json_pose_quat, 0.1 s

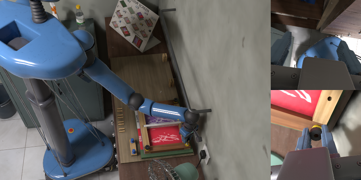R 203 -819 99, 0 -1 -100, 97 -26 0, 24. L 273 13 -1, 40 -40 -82, -71 -70 -1, 94. Base. Camera -625 -1112 1547, 50 39 -77, 62 -79 0
{"right": {"position": [0.203, -0.819, 0.099], "rotation": [0.003, 0.793, 0.609, -0.002], "gripper": 0.024}, "left": {"position": [0.273, 0.013, -0.001], "rotation": [0.112, 0.881, -0.368, 0.275], "gripper": 0.094}, "base": [0.000, 0.000, 0.000]}

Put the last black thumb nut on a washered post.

{"right": {"position": [0.204, -0.819, 0.099], "rotation": [0.001, 0.793, 0.609, 0.000], "gripper": 0.018}, "left": {"position": [0.274, 0.013, -0.001]}}
